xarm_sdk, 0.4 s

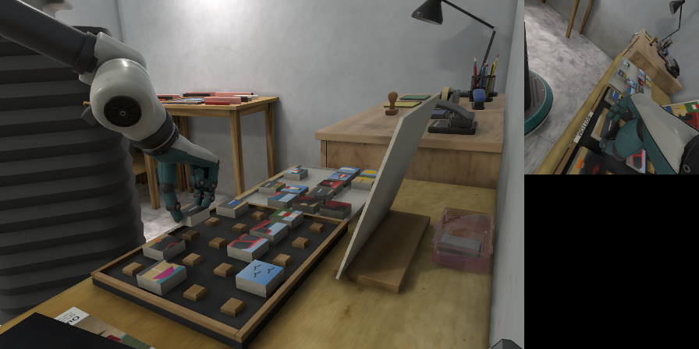R 253 -410 65, 1 0 -100, 76 65 1, 40, tips 15 19 124, 23 74 126, 7 74 125, -10 43 56, -22 42 51. Base. Camera 211 -995 292, 27 92 -29, 95 -29 -5
arm.set_servo_cartesian([252.5, -410.4, 65.2, 179.5, 0.3, 130.4])
arm.set_gripper_position(354)
arm.move_thumb(15.1, 19.3, 124.3)
arm.move_index(23.3, 74.1, 125.5)
arm.move_middle(6.6, 74.3, 125.4)
arm.move_ring(-10.5, 43.2, 55.7)
arm.move_little(-21.9, 41.9, 50.9)
base.move(0.0, 0.0, 0.0)

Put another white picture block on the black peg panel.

arm.set_servo_cartesian([247.1, -414.7, 63.4, 179.7, 0.2, 130.5])
arm.set_gripper_position(221)
arm.move_thumb(17.6, 49.6, 115.4)
arm.move_index(21.6, 57.2, 121.6)
arm.move_middle(6.1, 58.4, 120.4)
arm.move_ring(-10.7, 43.5, 55.4)
arm.move_little(-21.5, 41.8, 51.2)
